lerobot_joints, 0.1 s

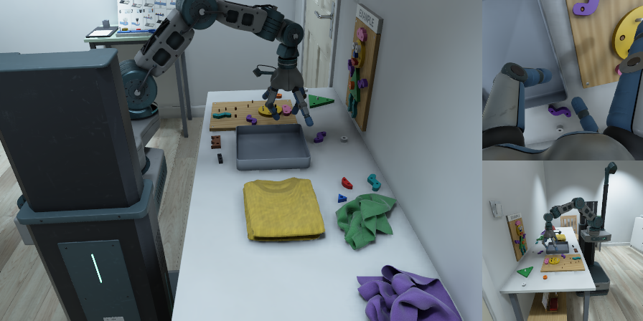R joints 13 59 39 77 -1 63 -10, 366 -480 82, 0 0 -100, 47 -88 0, 52, tips 0 -36 157, 124 0 139, 0 35 157, -123 0 139. Torso joints 509. Base. Camera -801 -298 644, 84 -2 -54, -4 -100 -3
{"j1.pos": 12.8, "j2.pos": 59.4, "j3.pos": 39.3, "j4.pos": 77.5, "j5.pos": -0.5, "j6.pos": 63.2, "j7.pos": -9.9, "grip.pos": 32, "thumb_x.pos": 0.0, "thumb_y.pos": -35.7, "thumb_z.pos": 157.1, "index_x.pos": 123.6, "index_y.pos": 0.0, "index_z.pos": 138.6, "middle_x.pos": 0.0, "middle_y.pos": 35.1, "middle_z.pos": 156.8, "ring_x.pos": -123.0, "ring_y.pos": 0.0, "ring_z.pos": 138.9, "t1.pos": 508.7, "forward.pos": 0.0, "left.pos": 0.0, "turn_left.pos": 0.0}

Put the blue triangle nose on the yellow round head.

{"j1.pos": 14.8, "j2.pos": 64.8, "j3.pos": 38.0, "j4.pos": 79.7, "j5.pos": 0.0, "j6.pos": 62.2, "j7.pos": -9.6, "grip.pos": 26, "thumb_x.pos": 0.0, "thumb_y.pos": -31.2, "thumb_z.pos": 156.6, "index_x.pos": 123.8, "index_y.pos": 0.0, "index_z.pos": 138.4, "middle_x.pos": 0.0, "middle_y.pos": 30.2, "middle_z.pos": 156.4, "ring_x.pos": -123.1, "ring_y.pos": 0.0, "ring_z.pos": 138.8, "t1.pos": 508.9, "forward.pos": 0.0, "left.pos": 0.0, "turn_left.pos": 0.0}
